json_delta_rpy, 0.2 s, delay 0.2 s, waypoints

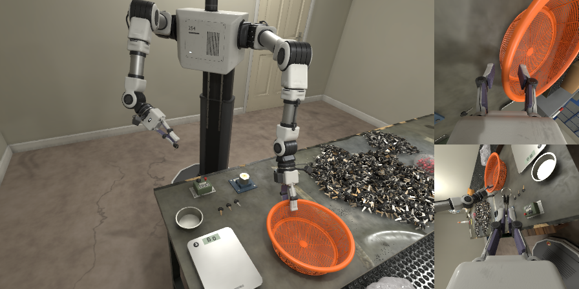R 614 79 250, 18 84 -50, 28 -54 -80, 4. L 591 537 67, 41 29 -87, 72 48 50, 47. Camera 1281 459 727, -80 -25 -54, -33 94 5

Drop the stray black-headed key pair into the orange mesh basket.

{"right": {"position": {"x": 0.3, "y": -0.6, "z": 0.1}, "rotation": {"roll": -0.2, "pitch": 0.1, "yaw": -0.5}, "grip": 0.00}, "left": {"position": {"x": 2.4, "y": 0.2, "z": -1.4}, "grip": 0.07}}
